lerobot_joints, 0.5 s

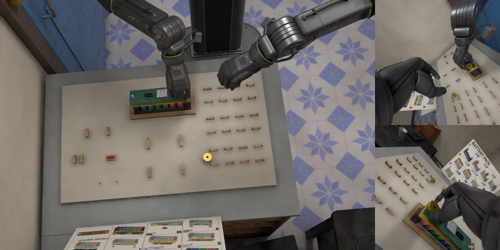R joints 5 34 -36 121 7 -72 39, 427 -144 118, 0 0 -100, 99 13 0, 11, tips 10 23 105, 16 54 106, 6 38 58, -8 35 52, -18 33 47. L joints 74 35 -84 106 81 -45 -14, 483 -21 283, 12 -13 -98, -16 98 -15, 13, tips 12 -21 105, 13 -57 105, 6 -37 62, -8 -34 55, -18 -32 50. Torso joints 922. Base. Camera 961 -103 1364, -32 -3 -95, 7 100 -6
{"right_j1.pos": 4.7, "right_j2.pos": 33.5, "right_j3.pos": -35.6, "right_j4.pos": 120.6, "right_j5.pos": 7.2, "right_j6.pos": -72.5, "right_j7.pos": 39.2, "right_grip.pos": 13, "right_thumb_x.pos": 9.5, "right_thumb_y.pos": 22.9, "right_thumb_z.pos": 104.7, "right_index_x.pos": 16.2, "right_index_y.pos": 54.5, "right_index_z.pos": 105.6, "right_middle_x.pos": 5.6, "right_middle_y.pos": 37.8, "right_middle_z.pos": 58.2, "right_ring_x.pos": -8.4, "right_ring_y.pos": 34.8, "right_ring_z.pos": 51.8, "right_little_x.pos": -17.6, "right_little_y.pos": 33.4, "right_little_z.pos": 47.2, "left_j1.pos": 73.5, "left_j2.pos": 35.0, "left_j3.pos": -83.8, "left_j4.pos": 105.5, "left_j5.pos": 80.5, "left_j6.pos": -44.5, "left_j7.pos": -14.3, "left_grip.pos": 17, "left_thumb_x.pos": 12.4, "left_thumb_y.pos": -21.0, "left_thumb_z.pos": 104.9, "left_index_x.pos": 12.6, "left_index_y.pos": -57.3, "left_index_z.pos": 105.1, "left_middle_x.pos": 5.7, "left_middle_y.pos": -36.6, "left_middle_z.pos": 62.0, "left_ring_x.pos": -8.0, "left_ring_y.pos": -34.1, "left_ring_z.pos": 55.4, "left_little_x.pos": -17.6, "left_little_y.pos": -32.5, "left_little_z.pos": 50.3, "t1.pos": 922.2, "forward.pos": 0.0, "left.pos": 0.0, "turn_left.pos": 0.0}

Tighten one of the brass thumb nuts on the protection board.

{"right_j1.pos": 4.8, "right_j2.pos": 33.5, "right_j3.pos": -35.6, "right_j4.pos": 120.6, "right_j5.pos": 7.2, "right_j6.pos": -72.5, "right_j7.pos": 39.2, "right_grip.pos": 22, "right_thumb_x.pos": 14.0, "right_thumb_y.pos": 18.1, "right_thumb_z.pos": 104.5, "right_index_x.pos": 13.7, "right_index_y.pos": 58.9, "right_index_z.pos": 105.4, "right_middle_x.pos": 5.6, "right_middle_y.pos": 37.7, "right_middle_z.pos": 57.4, "right_ring_x.pos": -8.4, "right_ring_y.pos": 34.8, "right_ring_z.pos": 51.7, "right_little_x.pos": -17.2, "right_little_y.pos": 33.4, "right_little_z.pos": 47.4, "left_j1.pos": 73.5, "left_j2.pos": 35.0, "left_j3.pos": -83.8, "left_j4.pos": 105.5, "left_j5.pos": 80.6, "left_j6.pos": -44.5, "left_j7.pos": -14.3, "left_grip.pos": 16, "left_thumb_x.pos": 12.6, "left_thumb_y.pos": -21.1, "left_thumb_z.pos": 105.0, "left_index_x.pos": 12.6, "left_index_y.pos": -57.8, "left_index_z.pos": 105.2, "left_middle_x.pos": 5.6, "left_middle_y.pos": -36.6, "left_middle_z.pos": 62.2, "left_ring_x.pos": -8.1, "left_ring_y.pos": -34.2, "left_ring_z.pos": 54.8, "left_little_x.pos": -17.4, "left_little_y.pos": -32.5, "left_little_z.pos": 50.5, "t1.pos": 922.3, "forward.pos": 0.0, "left.pos": 0.1, "turn_left.pos": 0.0}
